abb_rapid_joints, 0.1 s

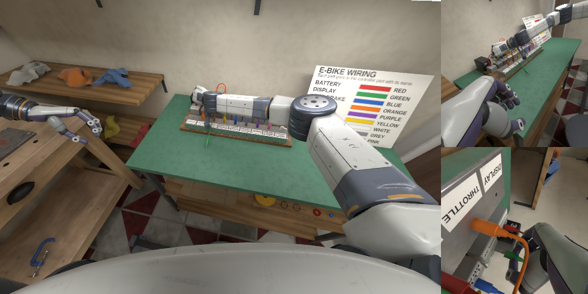R joints 82 7 -100 63 19 -38 11, 783 33 98, 80 -34 -50, 39 92 0, 1, tips 18 35 106, 19 56 108, 6 45 62, -10 44 55, -22 42 50. L joints 76 79 -75 78 142 -84 -45, 466 406 180, -33 -44 -83, -63 76 -15, 24, tips 15 -28 124, 21 -66 125, 4 -66 125, -12 -67 122, -27 -69 109. Torso joints 673. Base. Camera 125 -4 538, 61 -3 -79, -5 -100 0
T_ROB_R: MoveAbsJ [82.1,7.2,-100.2,63.0,19.2,-38.1,10.6], vmax, fine, tool0;
T_ROB_R: g_MoveTo 1.1;
T_ROB_R: Set_thumb [17.8,34.7,106.0];
T_ROB_R: Set_index [18.5,56.2,107.8];
T_ROB_R: Set_middle [6.1,45.3,62.4];
T_ROB_R: Set_ring [-10.5,43.6,55.2];
T_ROB_R: Set_little [-22.1,42.5,50.3];
T_ROB_L: MoveAbsJ [76.0,78.6,-75.2,78.2,141.7,-84.1,-44.9], vmax, fine, tool0;
T_ROB_L: g_MoveTo 23.8;
T_ROB_L: Set_thumb [15.1,-27.5,124.4];
T_ROB_L: Set_index [21.0,-66.1,125.4];
T_ROB_L: Set_middle [4.1,-66.5,125.0];
T_ROB_L: Set_ring [-12.4,-67.2,121.7];
T_ROB_L: Set_little [-27.4,-68.8,109.3];
Set_torso [673.4];
Set_base [0.0,0.0,0.0];

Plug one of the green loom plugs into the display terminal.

T_ROB_R: MoveAbsJ [81.3,6.3,-100.2,59.9,19.1,-35.9,10.2], vmax, fine, tool0;
T_ROB_R: g_MoveTo 0.0;
T_ROB_R: Set_thumb [18.5,44.2,101.6];
T_ROB_R: Set_index [19.9,47.1,102.5];
T_ROB_R: Set_middle [6.1,45.3,62.6];
T_ROB_R: Set_ring [-10.7,43.8,54.9];
T_ROB_R: Set_little [-21.7,42.4,50.4];
T_ROB_L: g_MoveTo 23.4;
T_ROB_L: Set_thumb [15.2,-27.5,124.4];
T_ROB_L: Set_index [21.0,-66.4,124.7];
T_ROB_L: Set_middle [4.1,-65.8,125.5];
T_ROB_L: Set_ring [-12.4,-67.1,121.7];
T_ROB_L: Set_little [-27.3,-68.6,109.3];
